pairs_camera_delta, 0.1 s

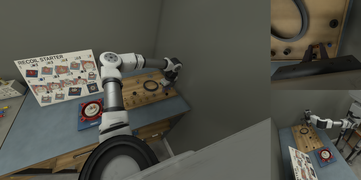R 223 -1 719, 0 63 77, 86 -40 32, 24. Base. Camera 570, 0 -65 -76

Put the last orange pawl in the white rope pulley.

position x=-2 y=-11 z=-14 rotation rx=+0.0 ry=-0.1 rz=-0.2 grip=-12 | base forward=+0 left=+0 turn_left=+0.0
